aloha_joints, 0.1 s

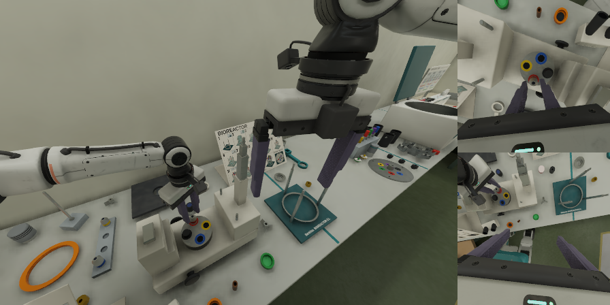R joints 131 43 -96 115 126 -98 73, 336 -162 1160, 0 0 -100, 0 -100 0, 128. L joints 93 20 -103 89 93 -78 -65, 475 63 905, 0 -1 -100, -72 69 -1, 35. Torso joints 388. Base. Head -9 35. Camera 157 -14 1373, 81 -13 -58, -16 -99 0
[1.623, 0.355, -1.792, 1.562, 1.621, -1.362, -1.136, 0.27, 2.284, 0.757, -1.672, 2.007, 2.206, -1.706, 1.268, 1.00, 0.388, 0.000, 0.000, 0.000, -0.160, 0.616]

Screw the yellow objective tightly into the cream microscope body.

[1.625, 0.377, -1.784, 1.513, 1.636, -1.378, -1.099, 0.33, 2.284, 0.756, -1.672, 2.007, 2.206, -1.706, 1.268, 1.00, 0.387, 0.000, 0.000, 0.000, -0.160, 0.616]
